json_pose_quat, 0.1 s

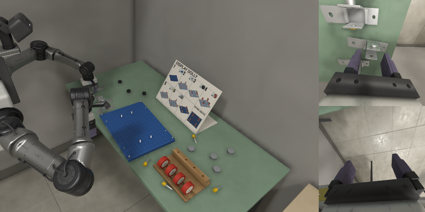R 311 -323 276, 0 0 -100, 0 -100 0, 94. L 543 183 70, 0 0 -100, -99 15 0, 52. Base. Camera 58 -1105 1052, 50 59 -63, 79 -61 6
{"right": {"position": [0.311, -0.323, 0.276], "rotation": [0.001, 1.000, 0.001, 0.000], "gripper": 0.094}, "left": {"position": [0.543, 0.183, 0.070], "rotation": [0.001, 0.651, -0.759, -0.001], "gripper": 0.052}, "base": [0.000, 0.000, 0.000]}

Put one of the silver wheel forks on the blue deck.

{"left": {"position": [0.542, 0.182, 0.053], "rotation": [0.001, 0.651, -0.759, 0.000]}}
